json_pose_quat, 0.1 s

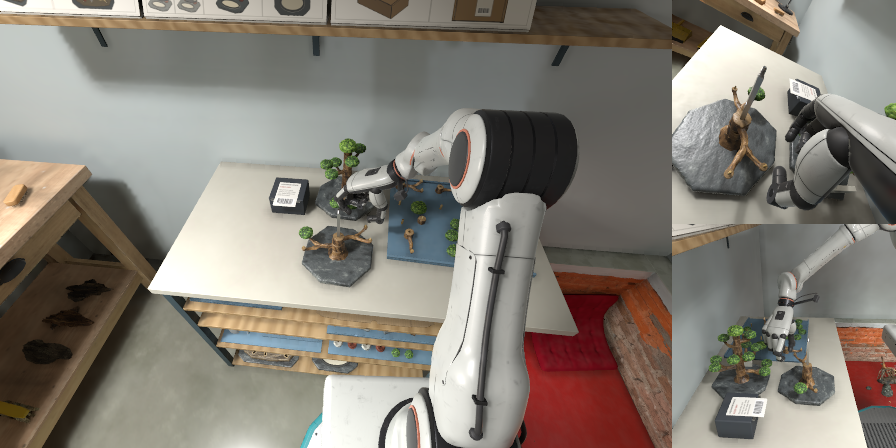R 637 106 99, -7 5 -100, 41 91 1, 29, tips 22 31 157, 23 102 158, 9 61 105, -14 58 93, -30 56 84. Base. Camera 20 159 786, 65 2 -76, 3 -100 0
{"arm": {"position": [0.637, 0.106, 0.099], "rotation": [0.041, -0.211, -0.976, -0.016], "gripper": 0.029, "thumb": [0.022, 0.031, 0.157], "index": [0.023, 0.102, 0.158], "middle": [0.009, 0.061, 0.105], "ring": [-0.014, 0.058, 0.093], "little": [-0.030, 0.056, 0.084]}, "base": [0.000, 0.000, 0.000]}

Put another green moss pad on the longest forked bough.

{"arm": {"position": [0.636, 0.053, 0.099], "rotation": [0.035, -0.249, -0.968, -0.009], "ring": [-0.014, 0.057, 0.093], "little": [-0.030, 0.056, 0.083]}}
